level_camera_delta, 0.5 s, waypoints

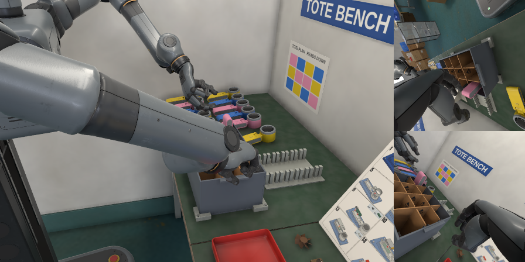R 100 439 552, 27 94 22, 74 -35 58, 18, tips 17 29 123, 25 64 124, 6 64 124, -13 41 66. L 46 397 897, 88 47 2, 21 -44 87, 44, tips 17 -16 124, 26 -77 125, 6 -77 125, -13 -40 67. Base. Camera 1403, 0 50 87, 100 1 0

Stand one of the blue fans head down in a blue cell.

R500500500500500500499t500500500i500500500m500500500r500500499 L455499559572566518501t500500500i500500500m500500500r500500500 B500500500
